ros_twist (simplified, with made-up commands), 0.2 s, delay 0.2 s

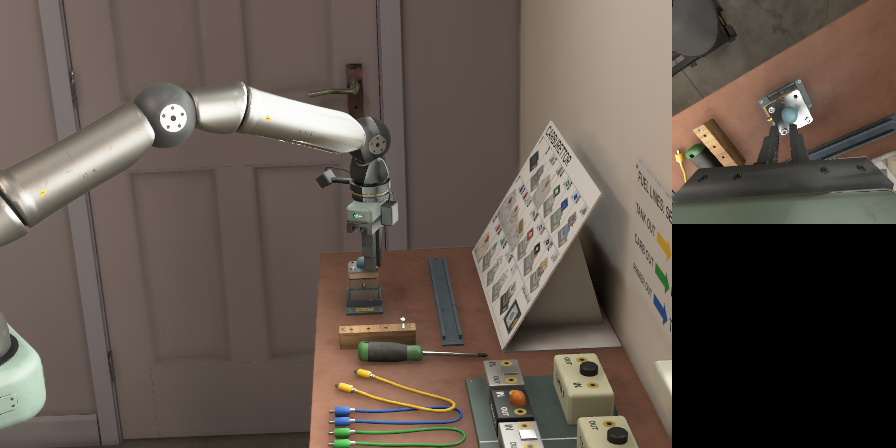R 739 -74 87, 0 0 -100, 85 53 0, 15. Base. Camera -308 -1557 845, 51 78 -35, 82 -56 -5

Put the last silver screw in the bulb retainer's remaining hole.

twist: {linear: {x: -0.067, y: -0.195, z: -0.019}, angular: {x: 0.00, y: 0.00, z: 0.00}}
gripper: {position: 0.019}
cmd_vel: {linear: {x: 0.000, y: 0.000}, angular: {z: 0.00}}
